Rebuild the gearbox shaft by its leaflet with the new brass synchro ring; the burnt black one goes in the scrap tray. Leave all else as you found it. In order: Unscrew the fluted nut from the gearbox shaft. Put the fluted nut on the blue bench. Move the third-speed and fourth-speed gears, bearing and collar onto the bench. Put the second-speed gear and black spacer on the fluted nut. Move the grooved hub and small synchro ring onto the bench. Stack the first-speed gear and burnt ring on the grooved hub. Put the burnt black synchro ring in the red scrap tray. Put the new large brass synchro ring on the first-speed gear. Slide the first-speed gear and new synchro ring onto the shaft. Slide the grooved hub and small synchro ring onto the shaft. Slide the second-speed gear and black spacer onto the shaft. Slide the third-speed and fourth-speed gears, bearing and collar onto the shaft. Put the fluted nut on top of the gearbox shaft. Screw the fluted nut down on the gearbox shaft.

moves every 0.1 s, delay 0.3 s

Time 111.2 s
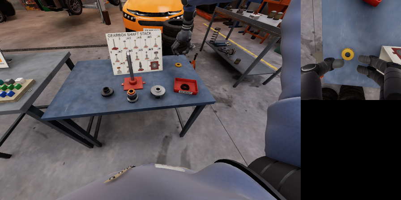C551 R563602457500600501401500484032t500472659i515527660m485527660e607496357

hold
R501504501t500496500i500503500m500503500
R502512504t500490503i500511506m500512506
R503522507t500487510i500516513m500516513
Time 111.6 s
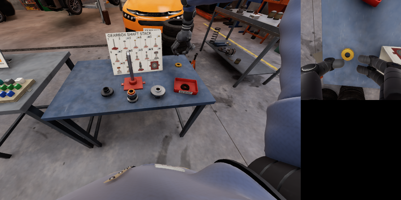C551 R563603457500600500401500484032t500472659i515527660m485526660e607496357

R504527509t500488512
R505527509
R505522508t500495505
R502513504t500499501i500500501
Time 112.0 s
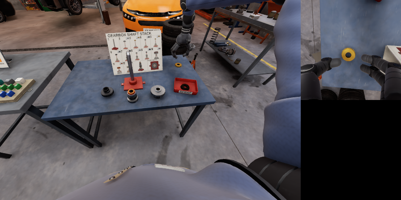C551 R565611461500600499401500483061t500459668i515542671m485542671e606501360

R500504501t500499500m500500501
Rt500502498
Rt500501499
Rt500499500
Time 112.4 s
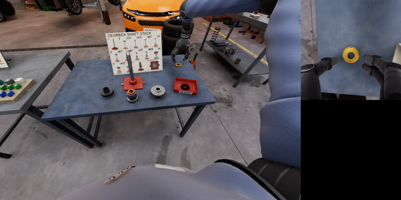C551 R566618463500600500401500484066t500455673i515543673m485543673e605506362

Rt500499501
R500499499
R500504498
R500510498
R500516498
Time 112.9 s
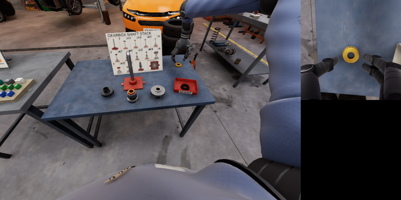C551 R566618463500600500401500483066t500455672i515543674m485543674e605506362

R499518499e499512504
R499515499e499510503
R499510499t500502496i500497496m500498496
R500507498t500502500i500498500m500499500
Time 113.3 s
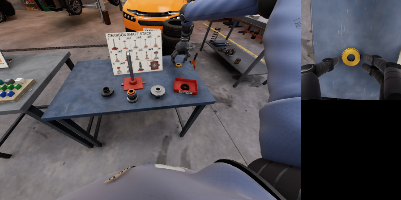C551 R567625463500600500401500484066t500455672i515543674m485543674e606509363

R499507499t500506499i500496500m500496500
R499507499t500503496i500497494m500496494
R499510499t500505496i500499499m500499499
R499511499t500506498i500497499m500497499
